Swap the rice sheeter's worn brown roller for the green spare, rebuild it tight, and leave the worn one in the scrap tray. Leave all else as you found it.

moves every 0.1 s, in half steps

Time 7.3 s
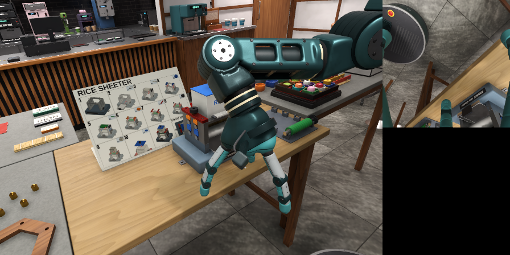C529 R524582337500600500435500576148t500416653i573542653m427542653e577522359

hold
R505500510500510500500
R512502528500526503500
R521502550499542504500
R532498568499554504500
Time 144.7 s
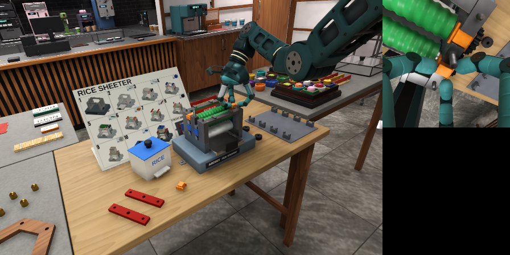C529 R534588441500600502584499554026t500478637i518511637m482510637e569537387

Rt500500499i499500500m501500500
Rt500499500i501500500m499500500
Rt500498500i502501500m498501500
Rt500497500i503502500m497502500
Rt500497500i504502500m496502501
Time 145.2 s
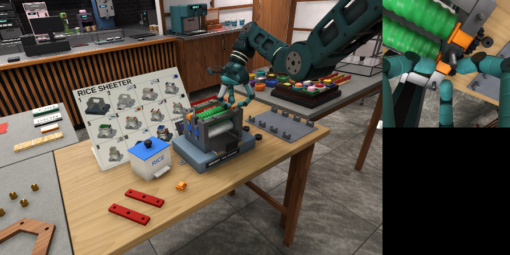C529 R535588441500600502584499554028t500476637i519511636m482511636e569537387

Rt500494500i508505500m491505501
Ri506504500m491505501
Ri504502500
Rm498501500
R500494500m501499500
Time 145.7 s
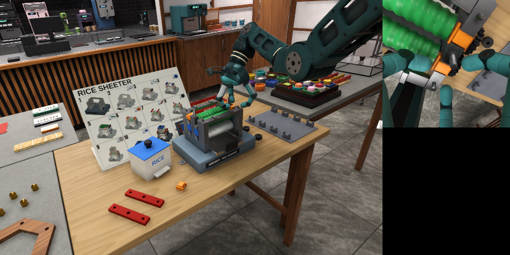C529 R535588441500600502584499554045t500470636i526515636m473516637e569537387

R500482500
R500480500
R500488500
hold
hold
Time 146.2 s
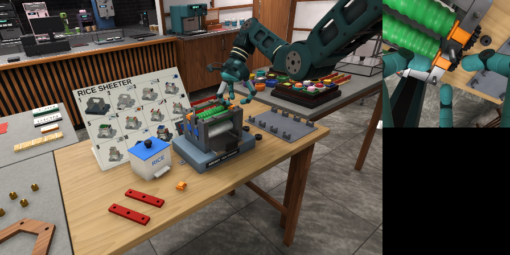C529 R535585441500600502584499554044t500470637i526515636m474515636e569537387

hold
R497488497499508501500
R493476496499518501500
R484466488499522501500
R471462475499522501500
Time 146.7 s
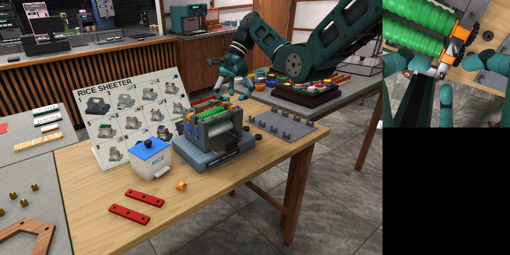C529 R532579439499600501590501543044t500470637i526515636m474515636e569538386

R451464459497516500500
R433474442499508499500
R423488433499502499500
R423500427
R426510424
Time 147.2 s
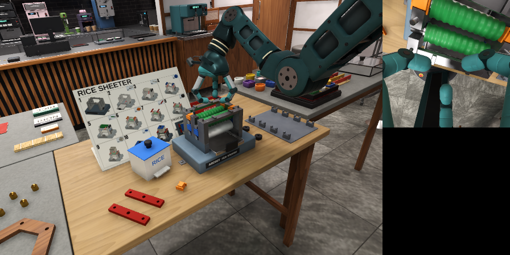C529 R514575423500600500592500538044t500470637i526515636m474515636e561542377

R430518423499500501500
R433528423497502503500
R434536424497506503500
R440544427499510501500
R443550427499514501500
